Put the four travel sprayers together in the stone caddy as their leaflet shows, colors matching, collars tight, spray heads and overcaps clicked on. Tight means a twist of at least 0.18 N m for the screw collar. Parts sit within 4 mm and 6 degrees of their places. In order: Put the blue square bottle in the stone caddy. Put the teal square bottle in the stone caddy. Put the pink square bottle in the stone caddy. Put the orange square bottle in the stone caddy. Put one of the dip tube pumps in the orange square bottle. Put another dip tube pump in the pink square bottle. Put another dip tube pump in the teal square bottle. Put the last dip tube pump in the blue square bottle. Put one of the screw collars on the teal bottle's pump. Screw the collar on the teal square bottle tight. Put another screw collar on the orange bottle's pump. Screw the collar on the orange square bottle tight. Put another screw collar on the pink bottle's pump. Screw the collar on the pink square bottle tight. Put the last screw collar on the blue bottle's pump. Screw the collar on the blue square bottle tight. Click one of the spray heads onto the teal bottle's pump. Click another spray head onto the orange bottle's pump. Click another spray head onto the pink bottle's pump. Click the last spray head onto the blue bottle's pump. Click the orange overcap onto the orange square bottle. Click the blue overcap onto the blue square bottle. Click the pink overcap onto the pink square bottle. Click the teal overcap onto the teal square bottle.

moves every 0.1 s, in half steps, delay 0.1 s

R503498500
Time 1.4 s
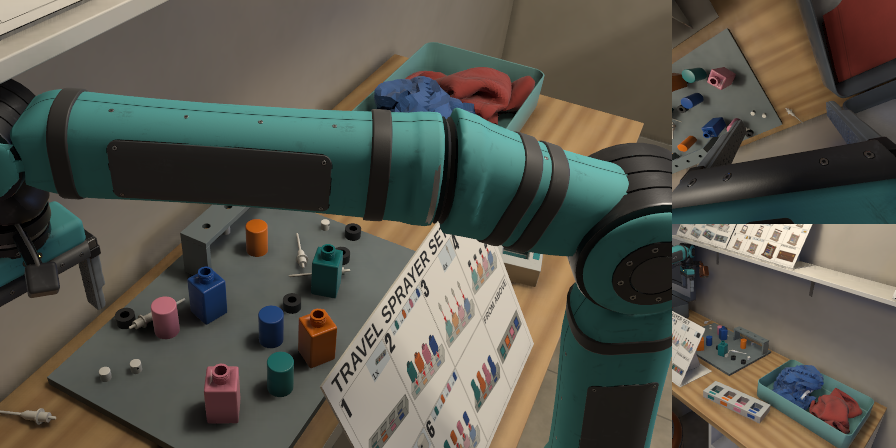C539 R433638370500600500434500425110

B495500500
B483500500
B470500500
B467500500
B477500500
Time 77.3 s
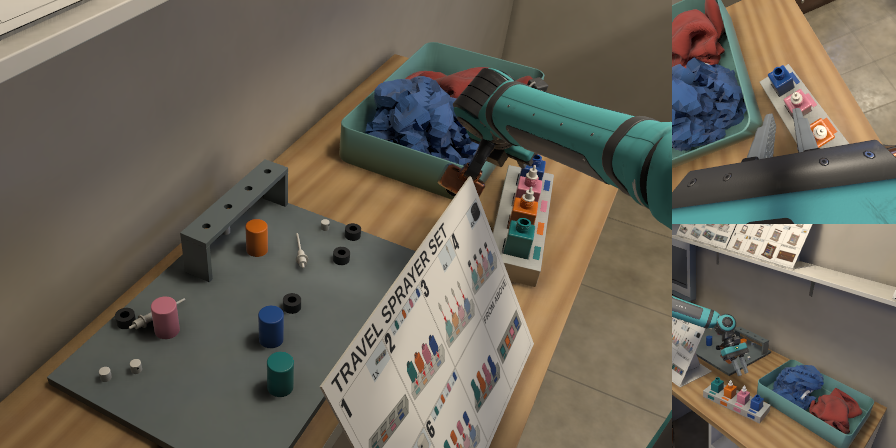C539 R585669505540576551579500439027

R362532435453466531500
R361534433452464528500
R363534433453460525504
R362534433455458519500
R361532433464458513500
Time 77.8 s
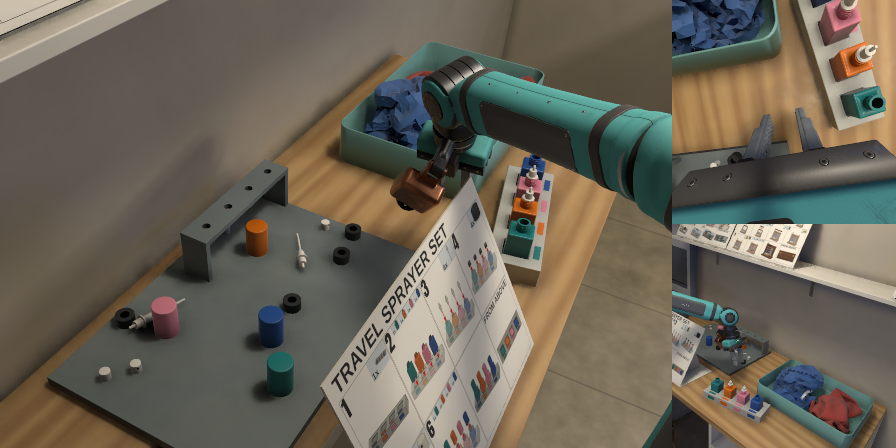C539 R556676492513595529592499461032

R360532433475458508500
R359532435487458505500
R359530436494458503500
R359530437496460502500
R360532437498462502500
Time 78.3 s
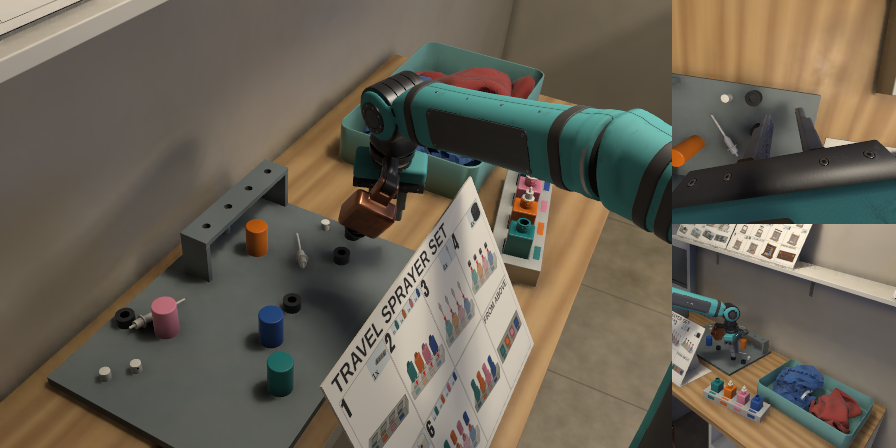C539 R527683479503598518599499490032

R365532441498466502500
R376528445500472502500
R395522453500478502500
R419518463500484502500
R446512473
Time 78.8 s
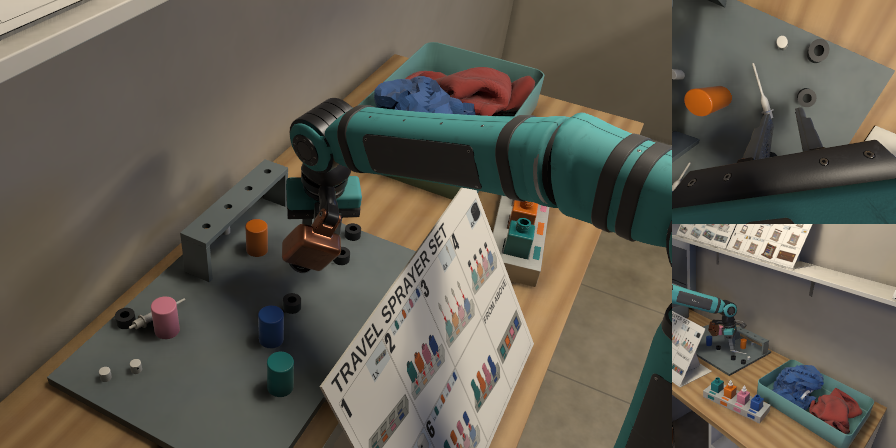C539 R501689468499598518599499511032

hold
R489502493500498500500
hold
hold
hold
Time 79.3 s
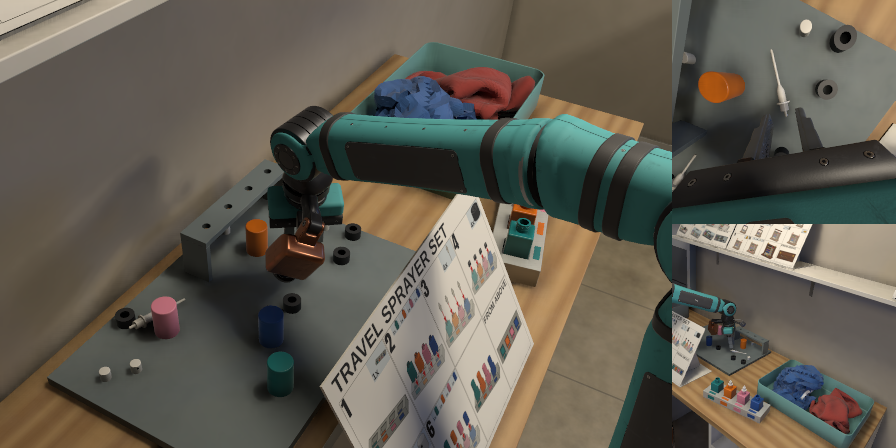C539 R496691466498598517599500514032

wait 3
R502498500
hold
hold
R502496499
hold
hold
R502518499
R502536499
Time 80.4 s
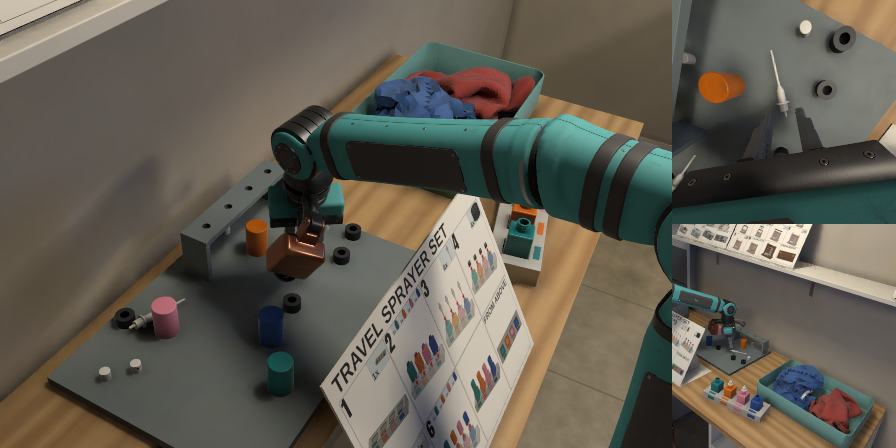C539 R496690466498598517599500514032

R502546499
R500540498
R502530499
R500524498
R502516500
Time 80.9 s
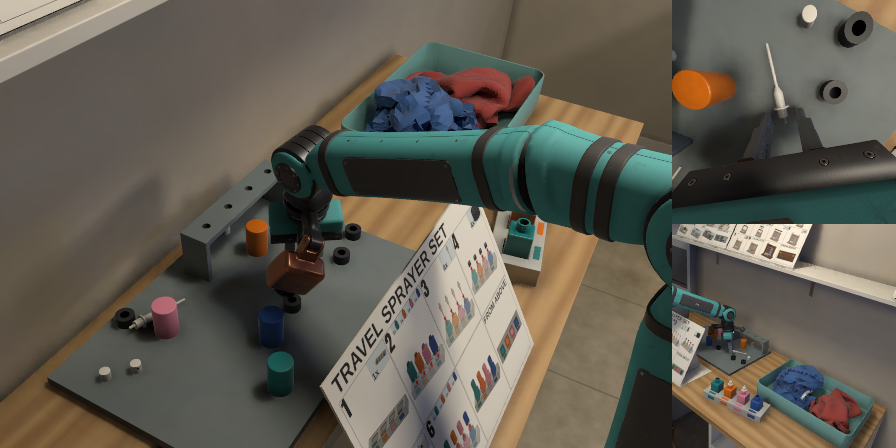C539 R496699466498598517599500514032

R500510500500500502477
hold
hold
hold
R502494499
R502474499500500500496
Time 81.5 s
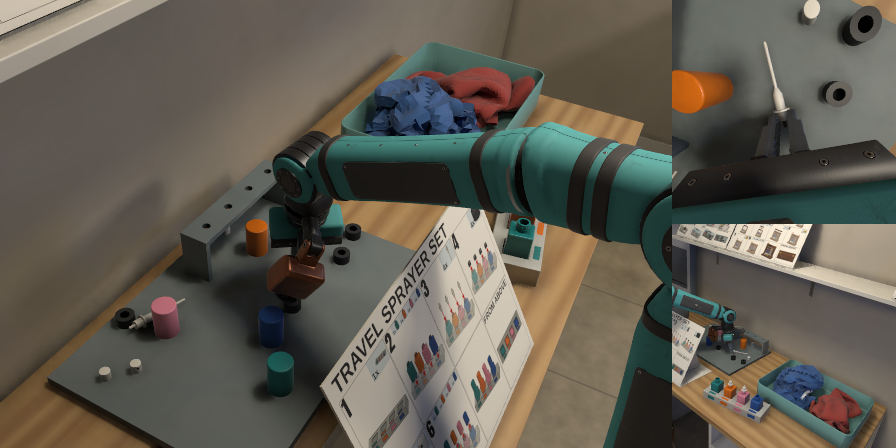C539 R496701466497598517599500514012

R504446499
R513412499496506499500
R531392499488512497500
R566398501476526499500
R599420503464536499500
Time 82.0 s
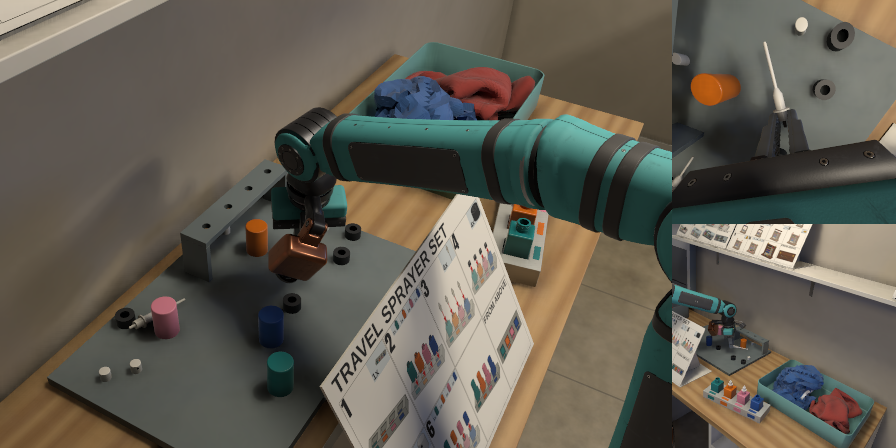C539 R498689466498599515599500512012

R619444505453546501500
R624458505448550503500
R620466504446554507500
R616468503445554511500
R609468504446556516500
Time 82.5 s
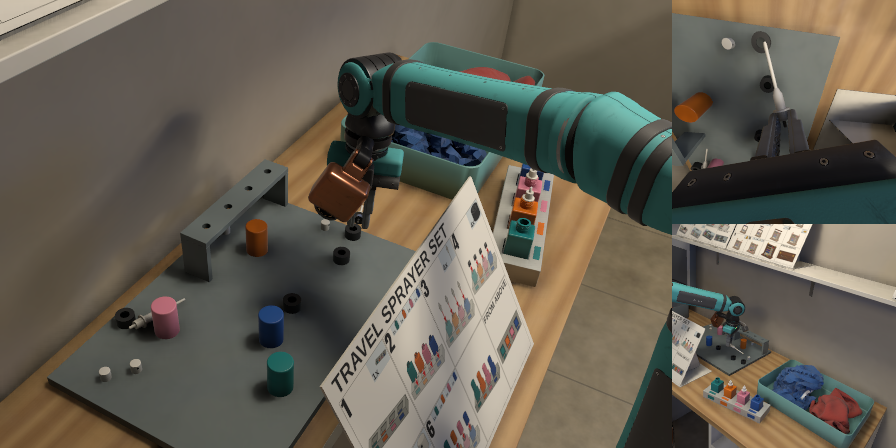C539 R520677467496599484598501480012

R604468504446556521500
R601468506448558526500
R599466508450558530500
R599464510454556536500
R598464512459556539500
